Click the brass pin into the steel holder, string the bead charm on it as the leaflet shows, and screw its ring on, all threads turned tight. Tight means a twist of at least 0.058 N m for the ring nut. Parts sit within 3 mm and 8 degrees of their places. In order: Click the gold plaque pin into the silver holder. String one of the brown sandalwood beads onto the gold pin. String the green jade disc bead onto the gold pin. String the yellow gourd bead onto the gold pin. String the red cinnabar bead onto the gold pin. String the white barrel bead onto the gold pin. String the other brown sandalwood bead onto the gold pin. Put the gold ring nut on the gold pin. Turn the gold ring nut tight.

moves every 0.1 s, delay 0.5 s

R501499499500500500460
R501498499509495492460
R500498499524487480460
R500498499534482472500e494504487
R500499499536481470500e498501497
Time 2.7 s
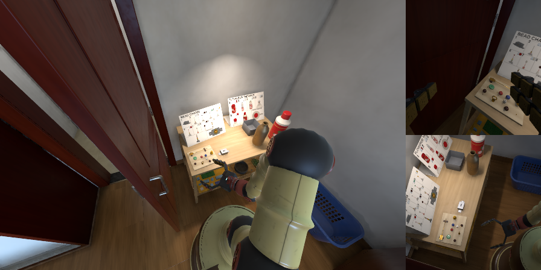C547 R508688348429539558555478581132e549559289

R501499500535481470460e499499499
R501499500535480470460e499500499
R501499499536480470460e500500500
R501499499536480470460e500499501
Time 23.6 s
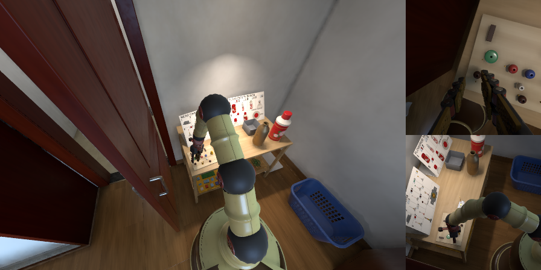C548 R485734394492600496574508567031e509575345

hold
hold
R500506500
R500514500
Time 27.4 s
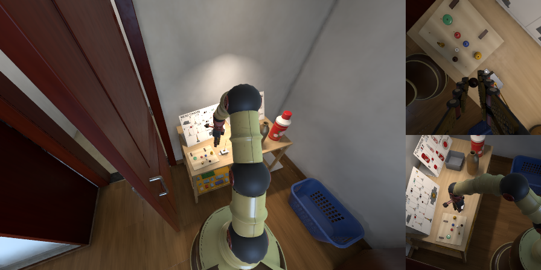C548 R530703416499600500527500596017e535561339

R514504506
R506501502
hold
hold
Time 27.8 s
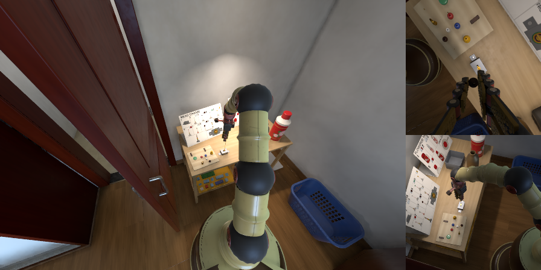C548 R546698423499600499515501599017e542563341

hold
hold
R498499499
R496499499
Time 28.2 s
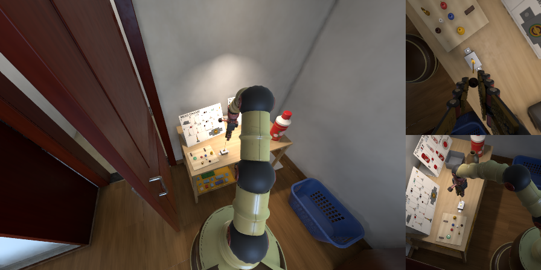C548 R550700425500600500515500599017e544565342

R495500500
R495500500
R495501499
R495500499
R496501499
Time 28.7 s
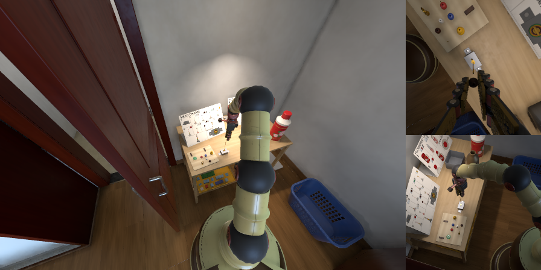C548 R549700425500600500515500599017e544565343

R496502499
R498503499
R499503499
R500502499
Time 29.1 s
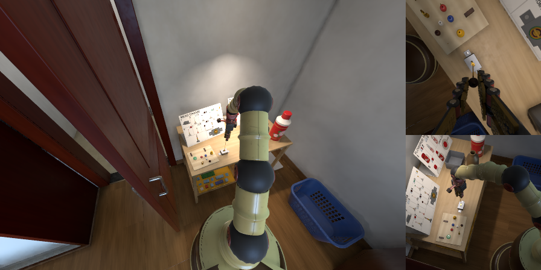C548 R547701426500600500515500599017e543566343

R499502498
hold
hold
R500498499
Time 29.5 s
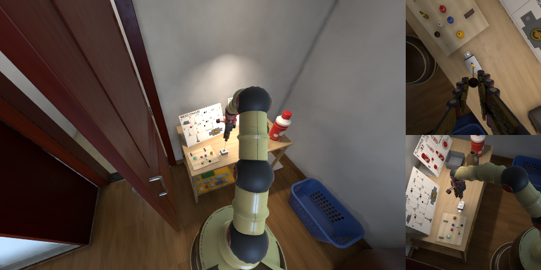C548 R546703426500600500515500599017e543567344

hold
R500500499
R500508499
R500518499
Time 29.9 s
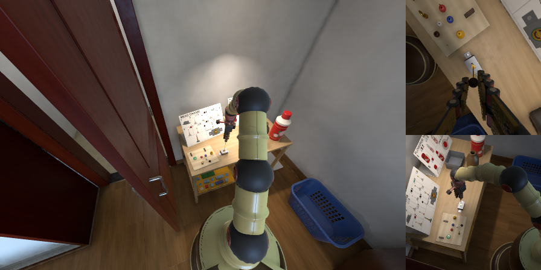C548 R546704426500600500515500599017e543567345

R500526498
R500530498
R500530498
R500530497
R500529498
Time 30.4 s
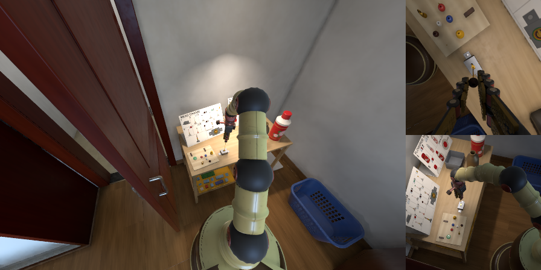C548 R547708426500600500515500599017e543570347

R500529498
R500523499
R500518498
R500511499
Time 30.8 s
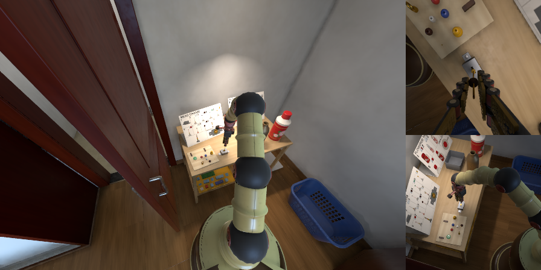C548 R547722426500600500515500599017e543577352

R500509498
hold
R499500499
hold
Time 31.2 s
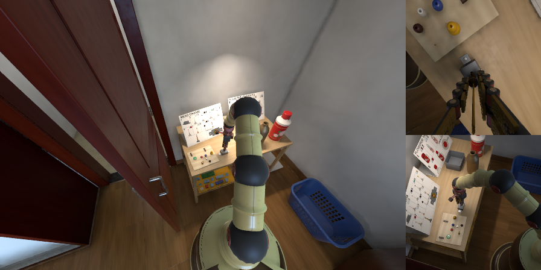C548 R547733425500600500515500599017e543584356

hold
R500498499
hold
R500498499500500500523
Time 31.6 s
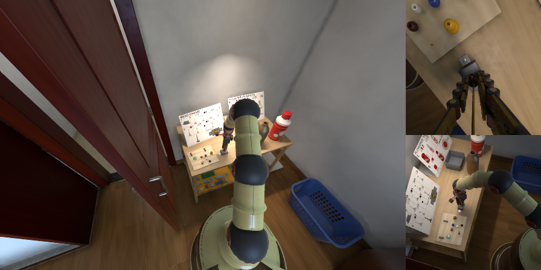C548 R547736425500600500515500599017e544586357

hold
hold
hold
hold
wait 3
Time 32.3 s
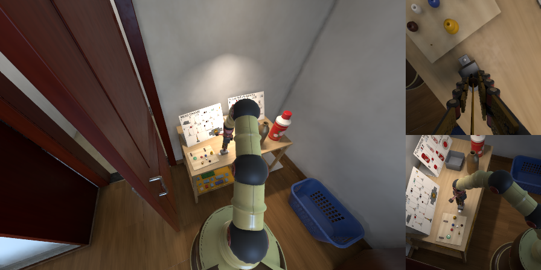C548 R547736426500600500515500599022e544586357

hold
hold
R490490500
R480483501
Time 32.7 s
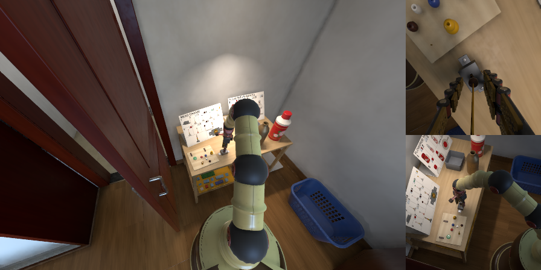C548 R547736426500600500515500599040e544586357

R471476502500499500500
R465477500500497500500
R458487494500492500500
R454499487500487500500
R452508482500483500500
R452508482500482501500
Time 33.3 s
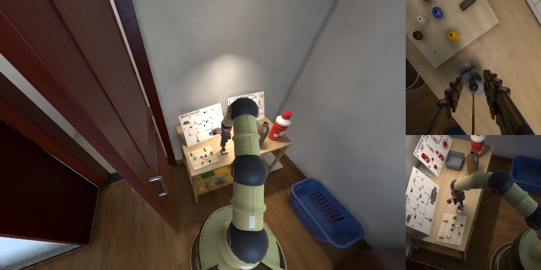C548 R540730426500600500514500599041e539582355

R452509481500482501500
R453509481500482501500
R453509482500482500500
R454509482500482500500
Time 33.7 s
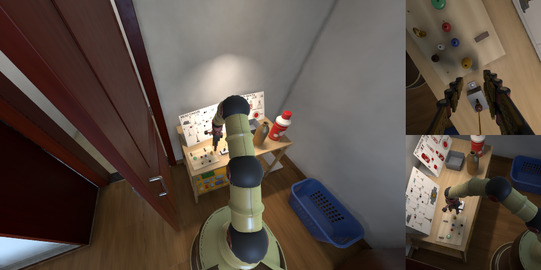C548 R521729422501600500497500600041e529580353

R458508483500484501500
R465506486500487501500
R476504490500490501500
R485502493500493501500
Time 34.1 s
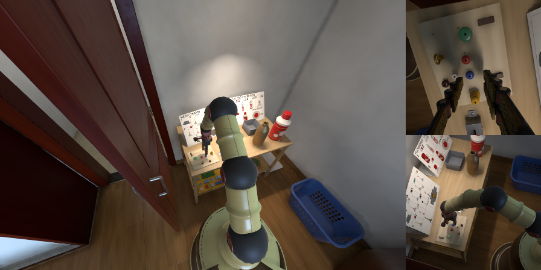C548 R501733415501600500470500595041e517581351

R493500497
hold
hold
R501498499
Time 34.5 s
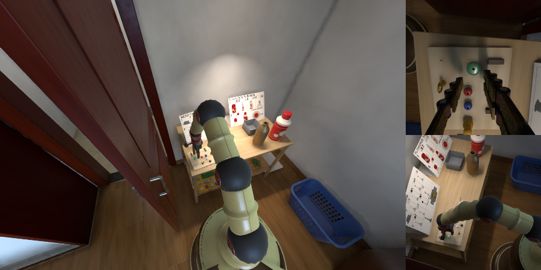C548 R486737409501600500451500587041e508583350

hold
hold
R501506499
R501514498
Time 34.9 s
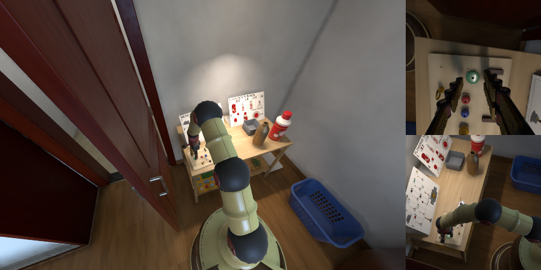C548 R484737408500600500449500586041e507583349

R501517498
R501513499500500500500
R501506499
hold
hold
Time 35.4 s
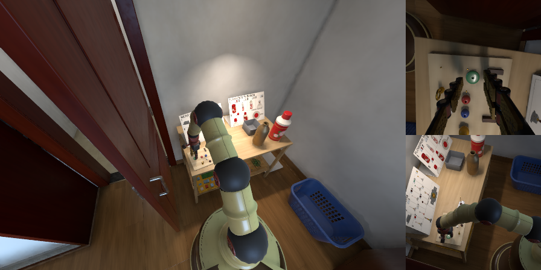C548 R484739408500600500449500586041e506585351

hold
hold
R501499499500500500460
hold
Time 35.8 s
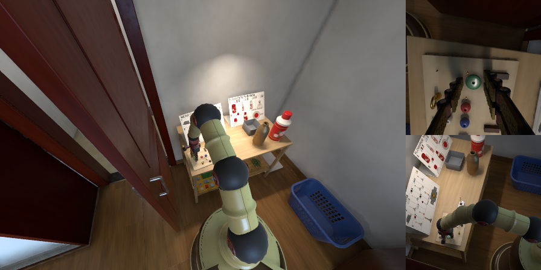C548 R485744408500600500449500586041e506588352

R501498499
hold
hold
hold
hold
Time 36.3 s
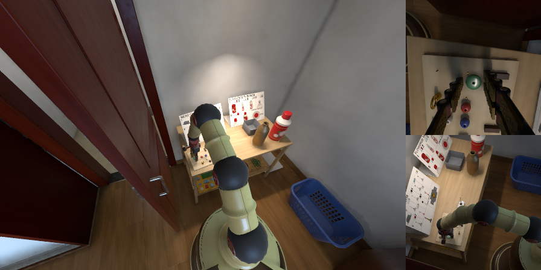C548 R485744408500600500449500586040e506588352

hold
R500494500
R501486500
R505476501500501500500
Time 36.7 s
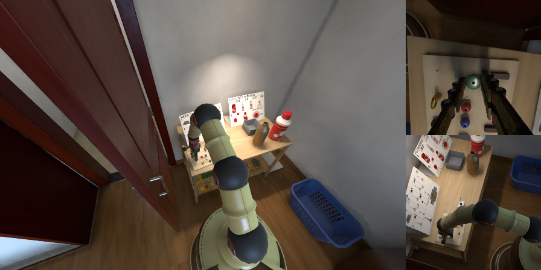C548 R485744408500600500449500586030e506588352

R513466502500503500500
R524463505500505500500
R534465508499507500500
R541469510499508500500
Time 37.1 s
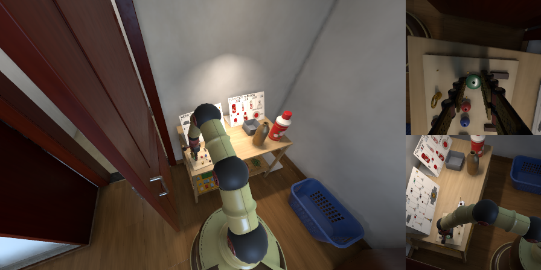C548 R485742408500600500449500586030e506586351

R543470512499508500500
R543471511500508499500
R542470510500509499500
R542471509500509499500
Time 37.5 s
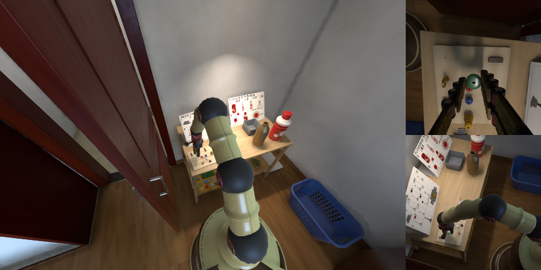C548 R493728410500600500455500589030e514577347

R542471510500508499500
R542471510500508499500
R542470511500509499500
R542472510500509500500
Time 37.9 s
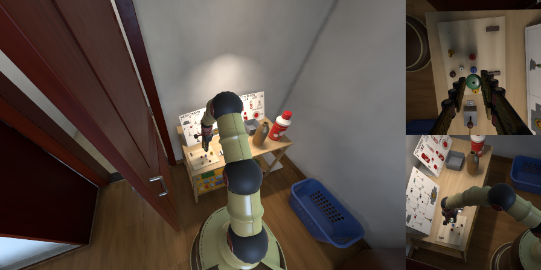C548 R511716415499600500467500594030e524570344

R542475510500508500500
R540483509500506499500
R536493508
R528502507500501499500
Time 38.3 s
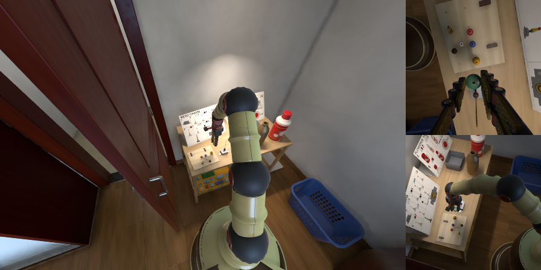C548 R529704420500600500479500598030e534565341

R519504504
R511502502
hold
hold
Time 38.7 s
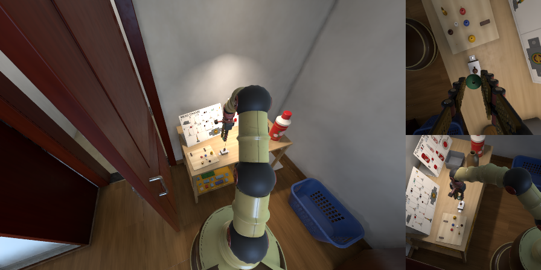C548 R546698425500600500488500599030e542564341

hold
hold
hold
hold
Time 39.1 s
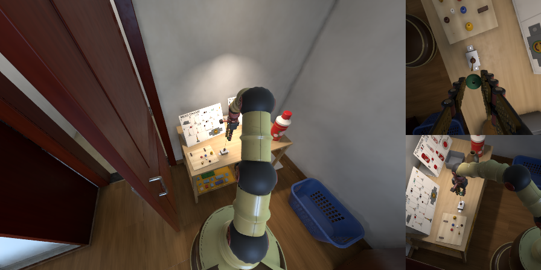C548 R551699426500600500488500599030e545566342

R498499498
R496500498
R494500497
R494500497
R495500498
R496500498
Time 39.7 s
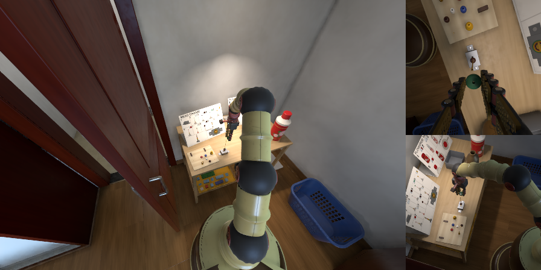C548 R551699426500600500488500599030e545566343

R496500498
R495500497
R495500498
R496501498
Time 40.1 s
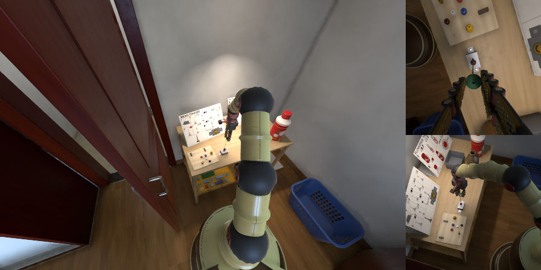C548 R549700426500600500488500599030e544566343

R498502499
R499503499
R500503499
R500503498
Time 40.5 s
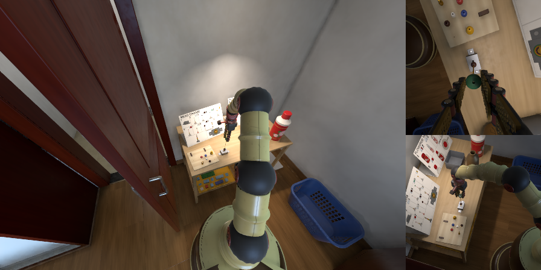C548 R547701425500600500488500599030e543566343

hold
R499499498
hold
hold
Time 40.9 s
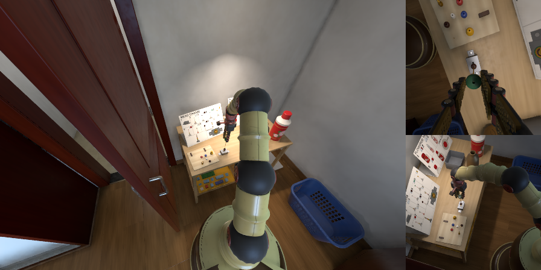C548 R547703425500600500488500599030e543567344

R500509499
R500521499
R500530499
R500532499
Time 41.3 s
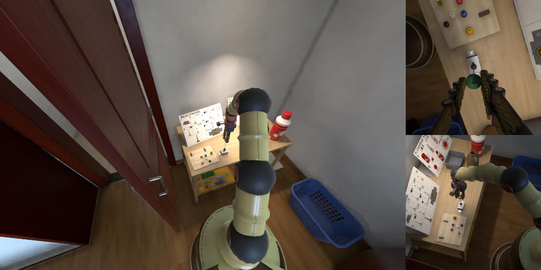C548 R547704425500600500488500599030e543568344

R500532498
R500530499
R500526499
R499521498
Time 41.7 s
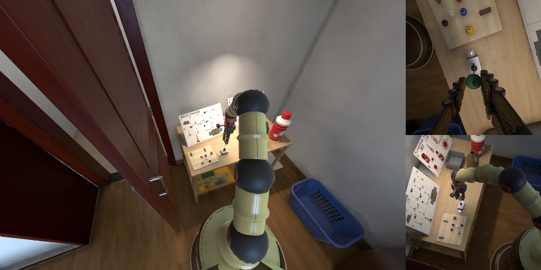C548 R547712426500600499488501599030e543572348

R499514499
R499510499
R500504499
hold
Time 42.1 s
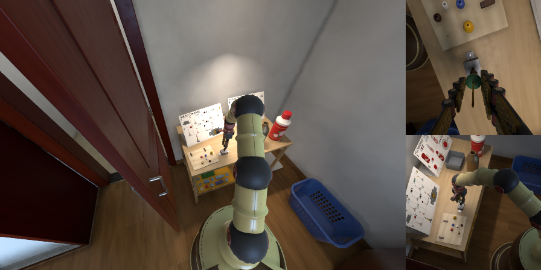C548 R547726425500600499488501599030e544580353

hold
hold
hold
hold
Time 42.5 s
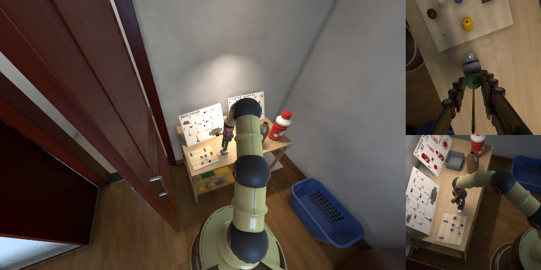C548 R547731425500600500488500599030e544584355

R499499499500500500510
hold
hold
hold
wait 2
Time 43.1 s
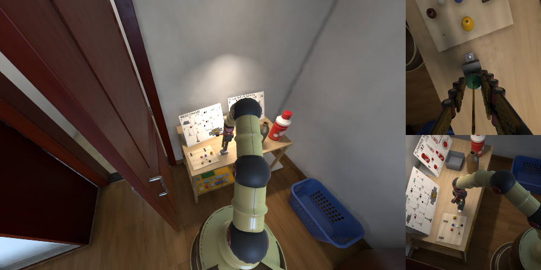C548 R547731425500600500488500599030e544584355

hold
hold
hold
hold
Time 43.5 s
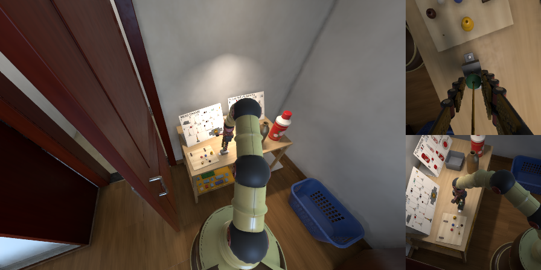C548 R547732425500600500488500599038e544584355

R488495497
R476491496500501501500
R468488495501502504500
R469488493501504507500
R479489492501506512500
R490489494502508516500
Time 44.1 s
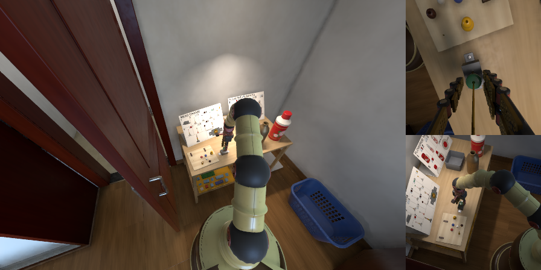C548 R545731425500600500488500599040e542583355

R496489495502509518500
R495489495502509518500
R494490495502509518500
R494490494502509517500
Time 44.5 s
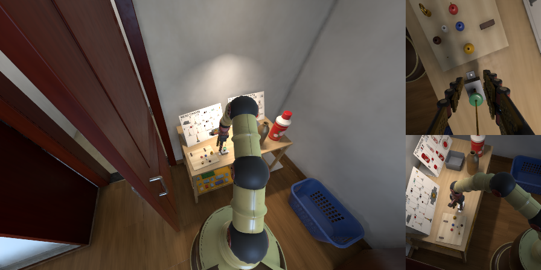C548 R534727423491600501494498600040e540579352

R495489494502509517500
R495489494502509518500
R495489495502509518500
R495492495502508517500
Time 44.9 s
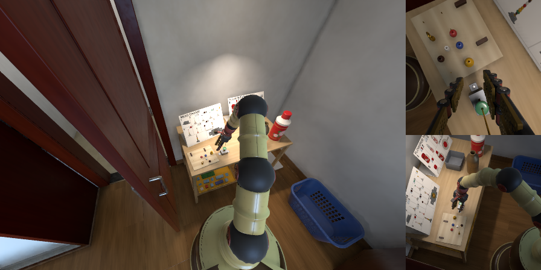C548 R531723421467594506508496600040e547577349

R495502495502508516500
R496514496502507514500
R498526496501504509500
R500532498501502504500
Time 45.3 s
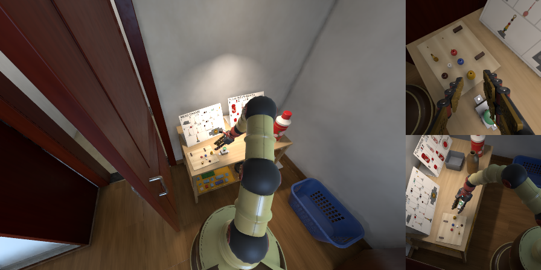C548 R528719419446583514522497598040e554577347

R499528498
R500518499
R500507498
R500501498
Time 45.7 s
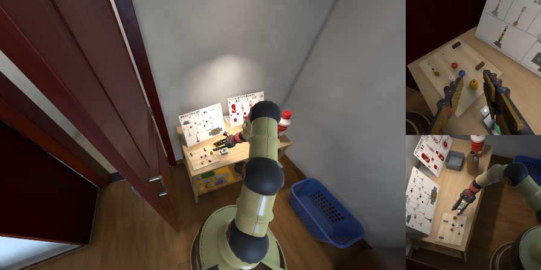C548 R526725418433571521531500595040e560586350

hold
hold
hold
hold
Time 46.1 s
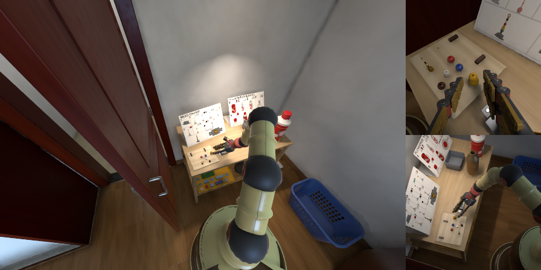C548 R526734418432570522531500595040e561593353

R494503501500500500497
R488509502
R487511502
R490509502
R495503501
R498499499
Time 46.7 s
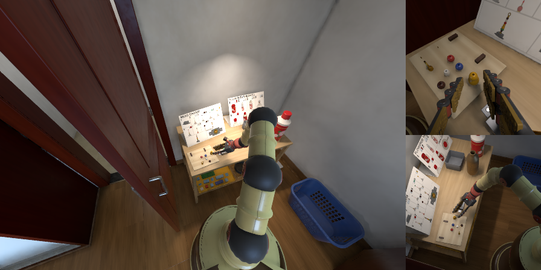C548 R526734418433570522531500595040e561594354

hold
hold
hold
hold
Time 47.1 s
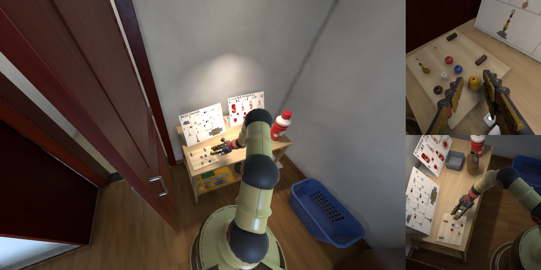C548 R522739419432571522531501595037e559597356

hold
hold
hold
hold
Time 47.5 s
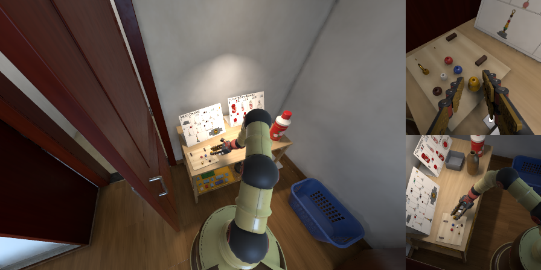C548 R522739419433570522531500595037e558597356

R499498499500500499464
hold
hold
hold
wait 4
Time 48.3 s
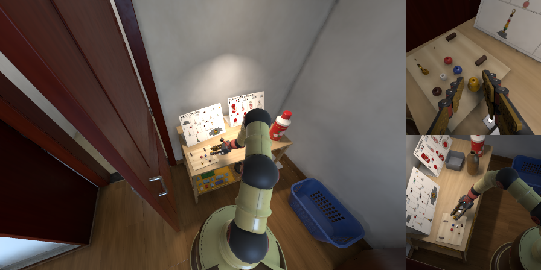C548 R521739419433571522531500595035e558597356

hold
hold
R500494499
R500486499
